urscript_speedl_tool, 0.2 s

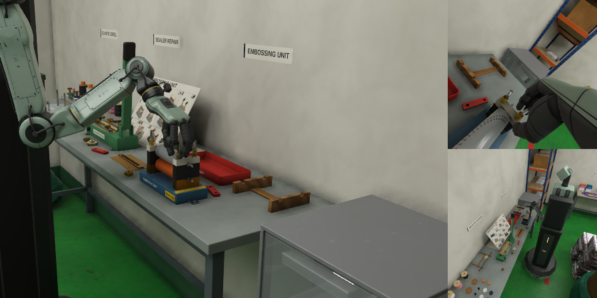R -125 383 1360, 4 100 -4, 76 -6 -64, 28, tips 19 33 149, 31 79 150, 8 80 150, -13 48 80. Base. Camera 534, 1 26 96, 100 -3 0

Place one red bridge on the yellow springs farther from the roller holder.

speedl(in_tool([-0.003, 0.002, -0.124, 0.00, 0.00, 0.00]), a=5)
rq_move(193)
set_thumb([0.000, 0.000, 0.000])
set_index([0.000, 0.000, 0.000])
set_middle([0.000, 0.000, 0.000])
set_ring([0.000, 0.000, 0.000])
set_base([0.000, 0.000, 0.00])
